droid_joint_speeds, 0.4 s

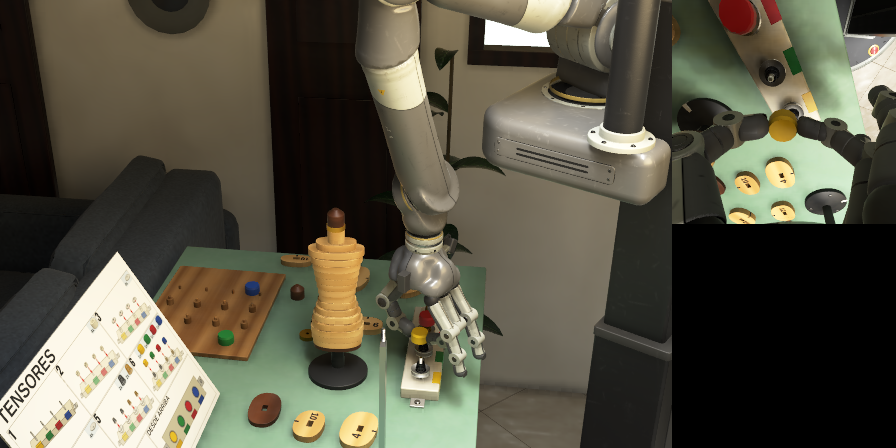R joints -69 63 -13 138 144 27 82, 218 211 85, 0 0 -100, -100 -3 0, 25, tips 0 -26 158, 30 95 177, 0 22 160, -30 94 176. Torso joints 970. Base. Camera -520 1336 981, 56 -69 -45, -78 -63 -1

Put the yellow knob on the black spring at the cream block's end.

[-0.16, 0.09, 0.02, -0.10, 0.01, -0.01, 0.17, 0.93, 0.000, 0.000, 0.000, 0.000, 0.000, 0.000, 0.000, 0.000, -0.002, 0.000, 0.000, 0.000, 0.001, 0.000, 0.000, 0.000]
